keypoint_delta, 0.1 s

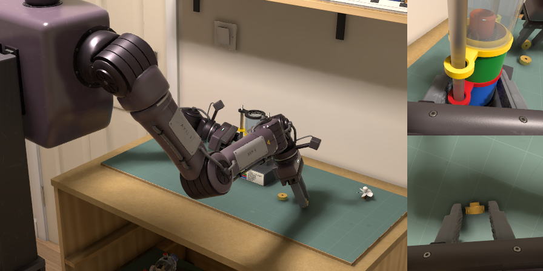R 265 875 1574, 39 92 -10, -24 0 -97, 34. L 144 831 1768, 89 31 -34, -36 0 -93, 54. Base. Camera 910, 0 40 92, 100 0 0

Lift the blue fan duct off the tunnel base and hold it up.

R474517506545473491546474491 L500500500504500509497500491 B500500500
